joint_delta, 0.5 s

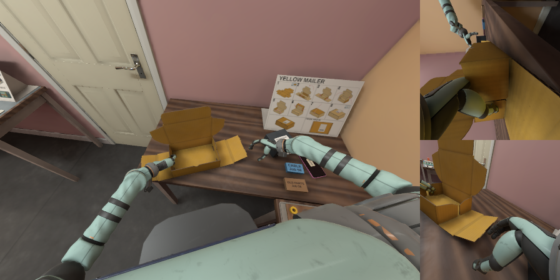R joints -5 64 -20 104 100 -37 8, 362 -321 865, -8 51 -86, 98 17 1, 56, tips 13 5 104, 18 74 105, 3 73 105. L joints 9 24 -31 94 71 -29 -88, 452 83 829, 75 -14 -65, -1 97 -23, 0, tips 11 -34 104, 18 -42 105, 4 -46 105. Torso joints 333. Base. Head -14 52. Camera 83 -21 1453, 56 -15 -81, -24 -97 1

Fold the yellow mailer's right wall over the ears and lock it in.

R506436474433480525460501t500500500i500500500m500500500 L499504482484530544426500t505473486i497519491m500510495 B500500500
